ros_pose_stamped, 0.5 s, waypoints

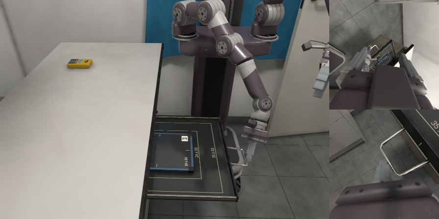R 563 61 667, 58 -24 -78, -37 -93 1, 0. L 547 243 972, 52 -37 -77, 62 -45 64, 93. Camera 1337 -237 1418, -83 -3 -56, -4 100 0
right_pose: {position: {x: 0.5626, y: 0.0615, z: 0.6669}, orientation: {x: 0.927, y: -0.175, z: 0.324, w: 0.068}}
right_gripper: {position: 0.0000}
left_pose: {position: {x: 0.5466, y: 0.2435, z: 0.9715}, orientation: {x: 0.838, y: 0.427, z: 0.157, w: 0.302}}
left_gripper: {position: 0.0933}

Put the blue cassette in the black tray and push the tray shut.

right_pose: {position: {x: 0.5619, y: -0.0458, z: 0.6659}, orientation: {x: 0.880, y: -0.288, z: 0.354, w: 0.136}}
right_gripper: {position: 0.0004}
left_pose: {position: {x: 0.5461, y: 0.2422, z: 0.9722}, orientation: {x: 0.840, y: 0.424, z: 0.155, w: 0.302}}
